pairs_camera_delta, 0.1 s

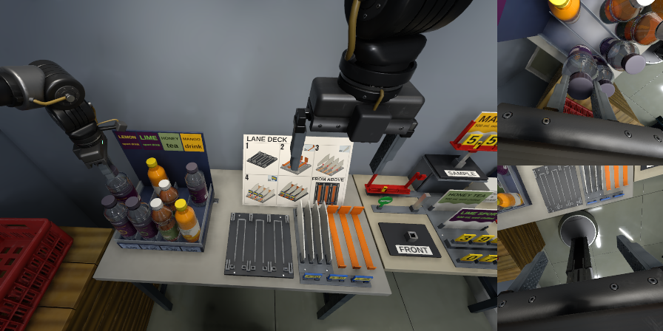R 130 -5 338, 0 68 73, 100 4 -4, 110. L -423 16 695, 0 68 73, 38 68 -63, 34. Camera 781, 0 -68 -73

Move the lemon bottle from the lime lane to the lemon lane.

R: position x=+0 y=+0 z=+0 | L: position x=+0 y=+1 z=+0 grip=-6
